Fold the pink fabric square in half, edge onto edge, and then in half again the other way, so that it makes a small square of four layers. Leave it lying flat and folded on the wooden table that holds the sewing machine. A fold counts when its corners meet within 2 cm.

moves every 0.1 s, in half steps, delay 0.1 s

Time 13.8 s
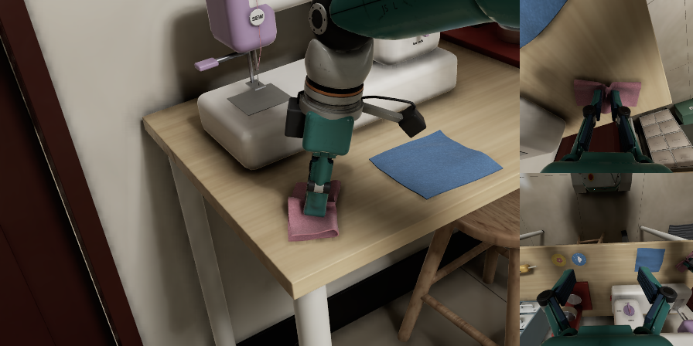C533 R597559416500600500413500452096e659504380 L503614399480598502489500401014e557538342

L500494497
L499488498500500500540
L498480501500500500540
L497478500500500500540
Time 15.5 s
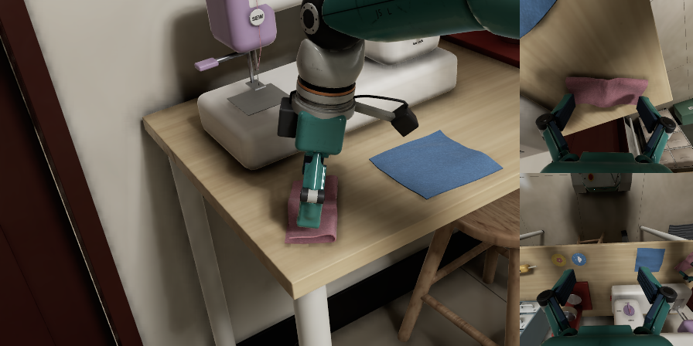C533 R597559416500600500413500452096e659504380 L501614399480598501490500401096e557541343

L500516497
L500512497500500500490
hold
L502500499500500500490
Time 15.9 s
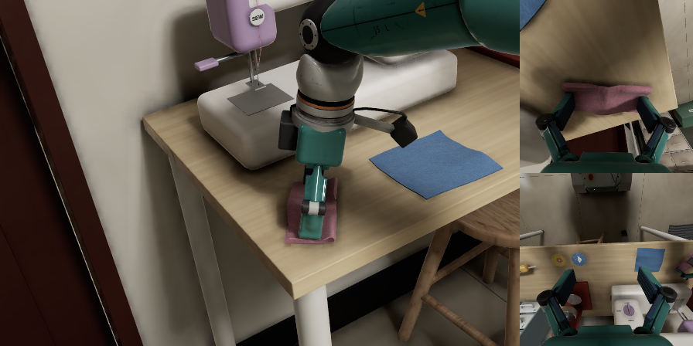C533 R597559416500600500413500452096e659504380 L501618398481598502491500400096e556544343

L502502499500500500490
L502504499500500500490
R500498500 L504500499500500500490
L504498499500500500490
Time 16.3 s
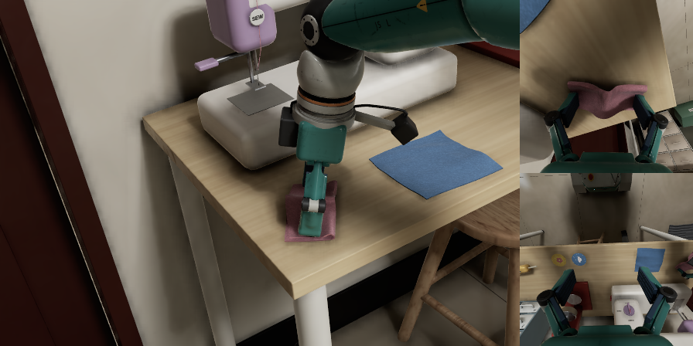C533 R597559416500600500413500452096e659504380 L501617398481598502491500400083e556543343

L502502499500500500490
L502500499500500500490
L503498498499500498490
L502502499499500498490
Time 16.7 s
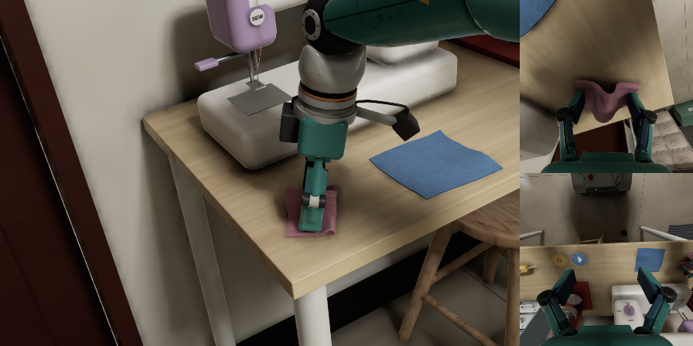C533 R597559416500600500413500452096e659504380 L501615398480598502490500400068e557541343

L502500499500500500490
L503500498500500500490
L502502499500500500490
L502502499500500500490
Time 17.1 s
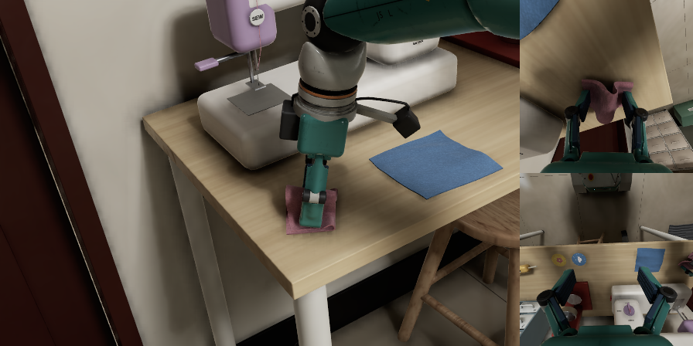C533 R597559416500600500413500452096e659504380 L501615398481598502490500400051e557541343

L502502499500500500490
L502502499500500500490
L503492500503502498490
L503482500510506497490
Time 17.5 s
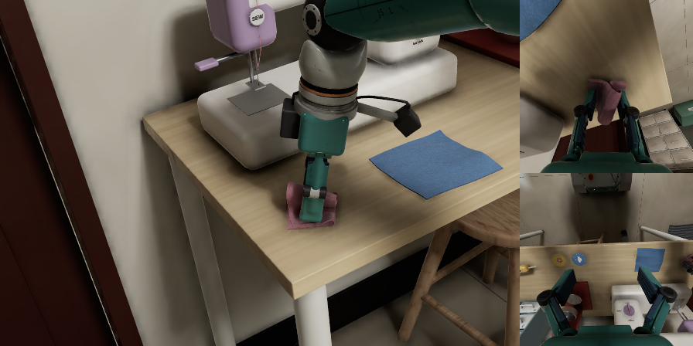C533 R597559416500600500413500452096e659504380 L502614398481598502490500400032e557540343

L504472502520514498490
L510468503526518496490
L515472504530520493490
L519480506531520492493
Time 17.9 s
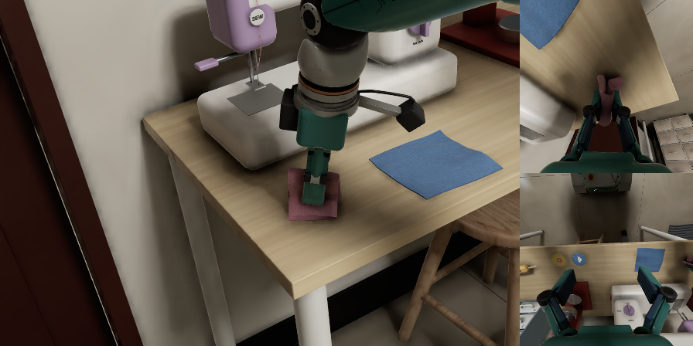C533 R597559416500600500413500452096e659504380 L503609399484597519480516403012e555530336

L522486506532522489495
L525490504532522489500
L524494500531520488500
L525494497531520488500
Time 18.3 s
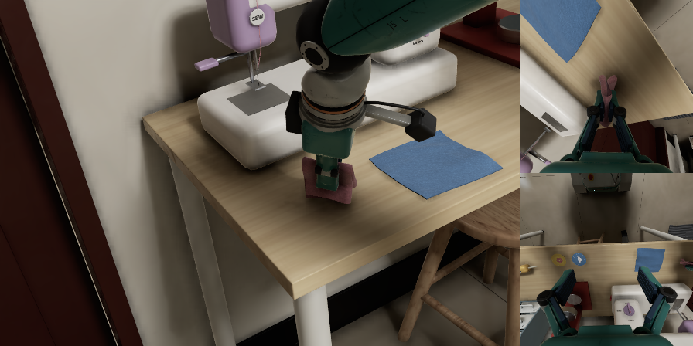C533 R597559416500600500413500452096e659504380 L508607401496590543468539414005e553523328

L525496497529520486500
L524496495528522485490
L521496495528522485500
L519496496528522485500
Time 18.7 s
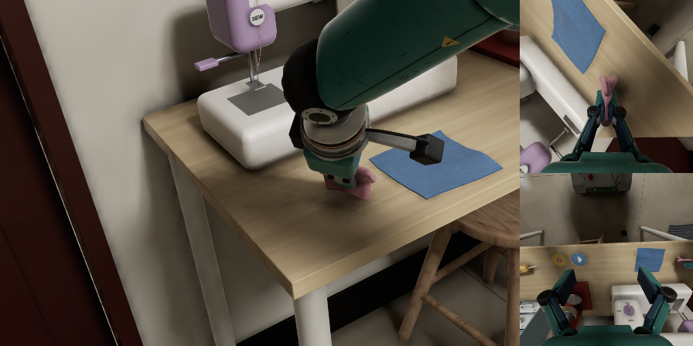C533 R597559416500600500413500452096e659504380 L513607400512579560461560430004e549523321

L518496497529522482500
L513498498528520480500
L506502495525520480500
L504506495523520481500
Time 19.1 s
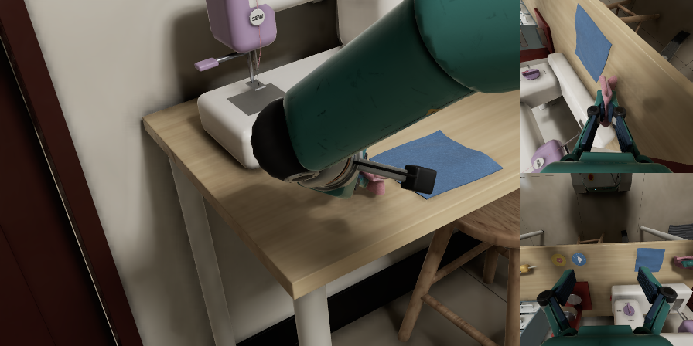C533 R597559416500600500413500452096e659504380 L516607399532563571461577450004e545530319

L503504498516512488500
L502500499
hold
hold
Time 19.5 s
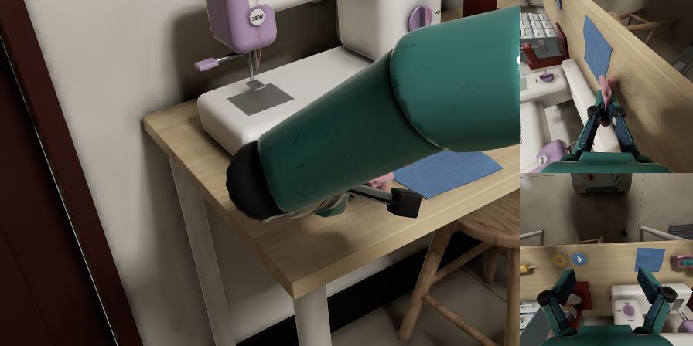C533 R597559416500600500413500452096e659504380 L516608399541553574463584460004e542540319

hold
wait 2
L501498502
hold
hold
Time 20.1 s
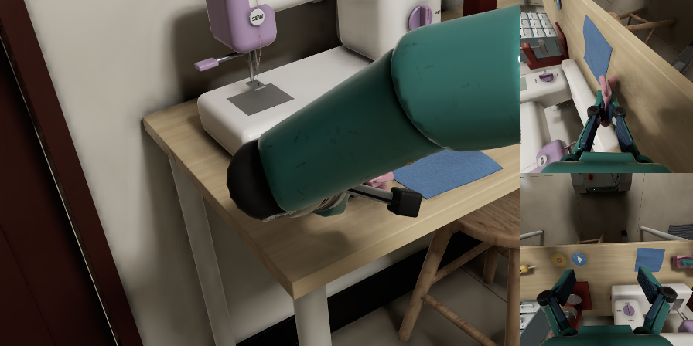C533 R597559416500600500413500452096e659504380 L516608399541553574463584460004e542540319

hold
L495506494503502498500
L492514489505502494500
L491516487
